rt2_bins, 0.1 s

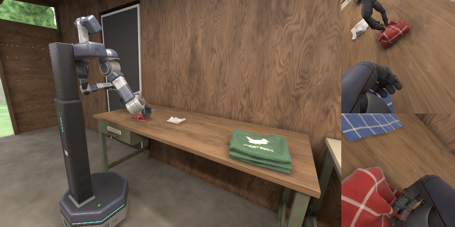R 435 -148 830, 0 0 -100, 98 21 0, 1, tips 15 41 122, 21 56 125, 5 57 124, -12 52 122, -27 55 109. L 457 194 874, 0 0 -100, 0 100 0, 52, tips 15 -14 124, 21 -80 125, 4 -81 125, -12 -81 121, -28 -83 109. Base. Camera -526 -1191 1243, 76 59 -26, 62 -78 2

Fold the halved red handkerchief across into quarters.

0 128 128 128 128 128 128 255 128 128 128 128 128 128 128 128 128 128 128 128 128 128 128 128 128 128 128 128 128 119 128 128 128 128 128 128 128 128 128 128 128 128 128 128 128 128 128 128
